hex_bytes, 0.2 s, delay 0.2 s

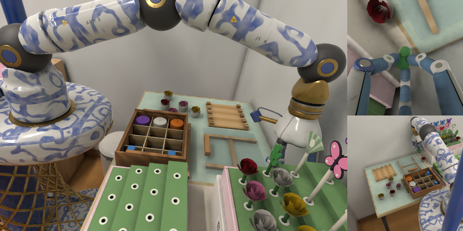R 290 359 335, 3 99 -15, 93 3 37, 16, tips 0 -19 147, 11 6 146, -15 9 146. Base. Camera 1247, 4 55 83, 100 -8 0

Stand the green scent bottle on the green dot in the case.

95162D76C8198057C9FDE8008187F47E77F37F38197F47F4800800800
